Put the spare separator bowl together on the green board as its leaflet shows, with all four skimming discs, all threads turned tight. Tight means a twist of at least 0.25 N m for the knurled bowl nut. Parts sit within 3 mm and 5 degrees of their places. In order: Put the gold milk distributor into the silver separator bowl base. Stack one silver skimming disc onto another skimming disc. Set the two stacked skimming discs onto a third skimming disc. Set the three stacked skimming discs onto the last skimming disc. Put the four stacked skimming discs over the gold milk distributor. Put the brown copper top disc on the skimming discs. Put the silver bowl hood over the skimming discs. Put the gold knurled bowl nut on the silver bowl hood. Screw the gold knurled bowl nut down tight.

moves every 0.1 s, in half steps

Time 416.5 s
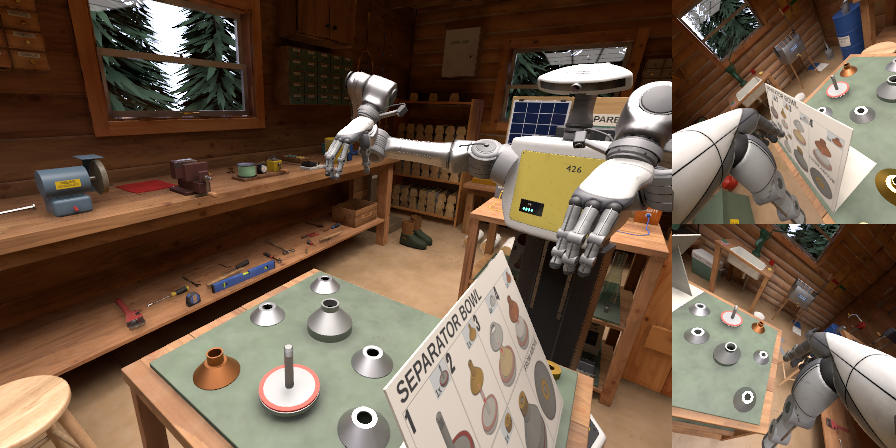C519 R508545488500600500421500439104t509490633i525612635m507613635r489613631e532537579 L592553377500600500579500561104t509510633i525388635m506387635r489387631e687533354

R502498501 L502498501
L497494509500502500500t501496501i500504501m500504500r500504500
L490486524500504500500t501493501i500507501m500507500r500507500
L479482544500506500500t501491500i500509500m500510500r500510500
L466482563500508500500t502490500i500510500m500510500r500510500
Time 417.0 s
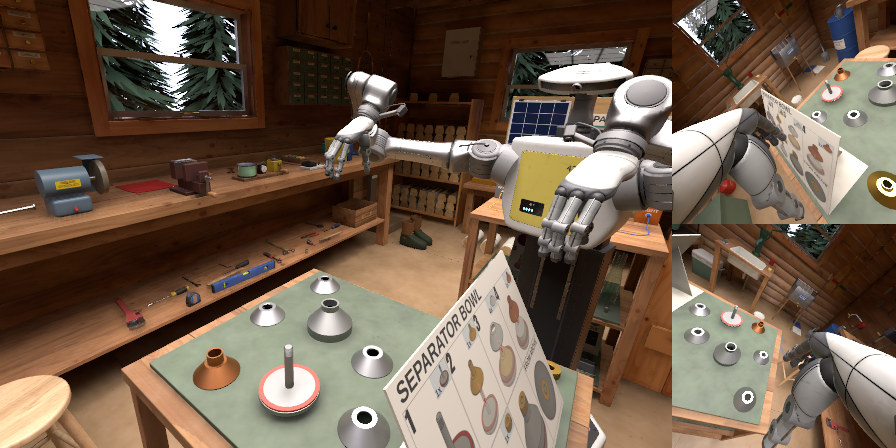C519 R508545488500600500421500439104t509490633i525612635m507613635r489613631e532537579 L589551381500600500580500559091t510503634i525396636m506395635r489394631e682532354

L458490574500506500500t502490500i500510500m500511500r500510500
L455498576500504500500t502490500i500510500m500511500r500510500
L456510574500504500500t502490500i500510500m500511500r500511500
L460522569t502490500i500510500m500510500r500511500e439490518
L466534563501502503500t502490500i500510500m500510500r500511500e452488518
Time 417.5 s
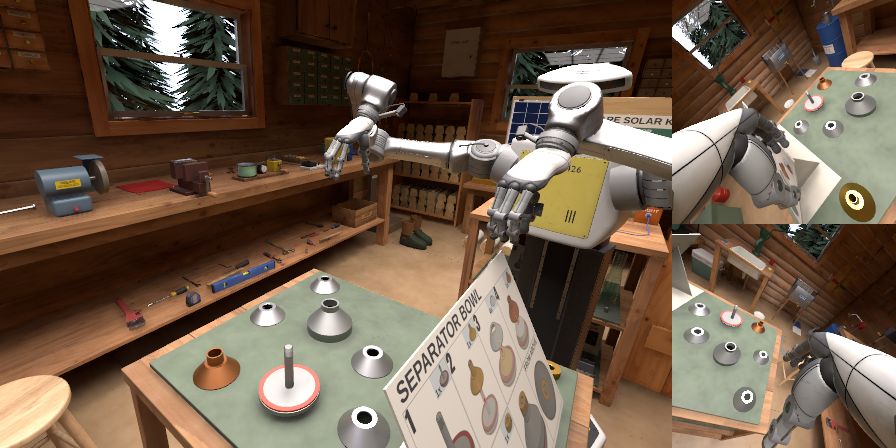C519 R508545488500600500421501439104t509490633i525612635m507613635r489613631e532537579 L576553402501600500583500556055t513485634i525414636m506414635r489413631e662530359

L471542554t502490500i500510500m500510500r500510500e454506518
L476552547t501492500i500506499m500505500r500505500
L480560542500500500500t500498500i500505500m500504500r500504500
L486568535t500498500i500502500
L492572529t500495499i500505499m500503499
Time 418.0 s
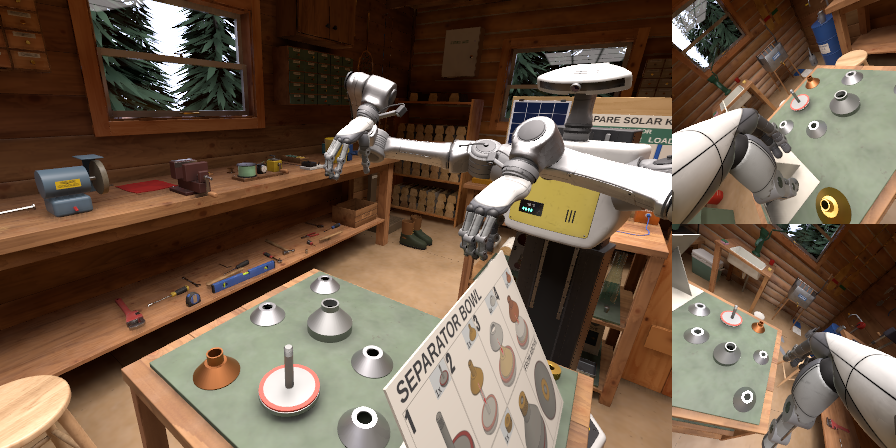C519 R508545488500600500421501439104t509490633i525612635m507613635r489613631e532537579 L569569414501600500583500556037t514476634i525423636m506423635r489422631e651536363

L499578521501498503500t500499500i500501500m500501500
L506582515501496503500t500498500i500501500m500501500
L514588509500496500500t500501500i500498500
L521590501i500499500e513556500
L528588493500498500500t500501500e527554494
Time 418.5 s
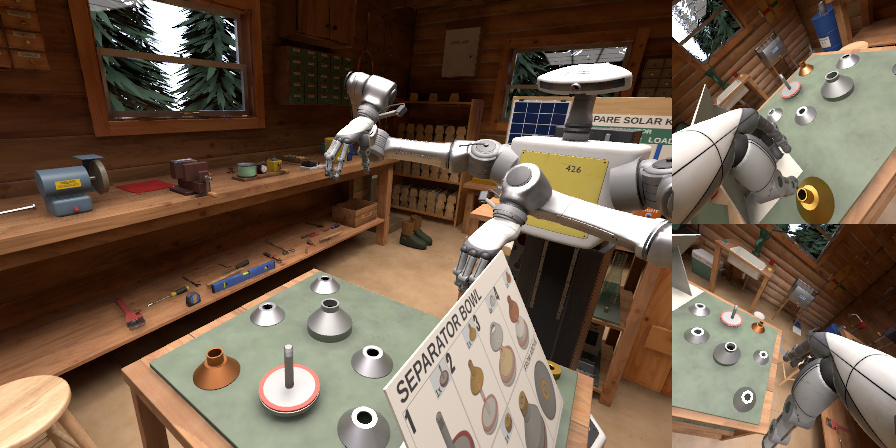C519 R508545488500600500421500439104t509490633i525612635m507613635r489613631e532537579 L572593416500600500582500558035t514475634i525424635m506424635r489423631e650551364

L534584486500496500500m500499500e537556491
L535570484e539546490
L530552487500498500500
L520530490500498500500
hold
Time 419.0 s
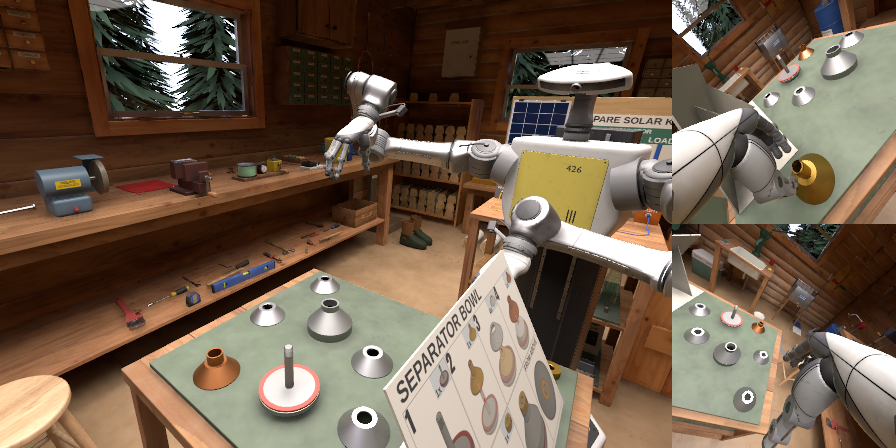C519 R508545488500600500421500439104t509490633i525612635m507613635r489613631e532537579 L578607413500600500580500560036t514475634i525424635m506423635r489423631e659562362

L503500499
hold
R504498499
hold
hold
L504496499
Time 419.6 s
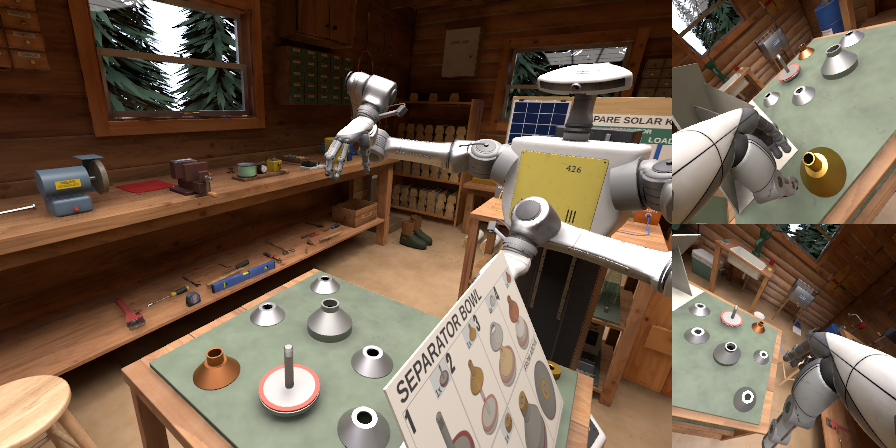C519 R508545488500600500421500439104t509490633i525612635m507613635r489613631e532537579 L578607413500600500580500560036t514475634i525424635m506423635r489423631e659562362

hold
L504498499
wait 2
L492498510
L482498521501498503500
L480500527
